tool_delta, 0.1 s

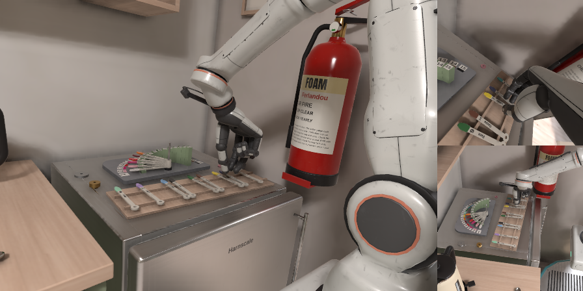R 63 260 815, -1 100 1, 72 0 70, 12, tips 21 50 177, 33 83 178, 9 83 178, -14 57 94, -30 56 84. Base. Camera 321, 3 24 97, 99 -11 0

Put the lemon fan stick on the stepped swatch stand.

R498500508500500501501t500500500i500500500m500500500r500500500l500500500 B500500500
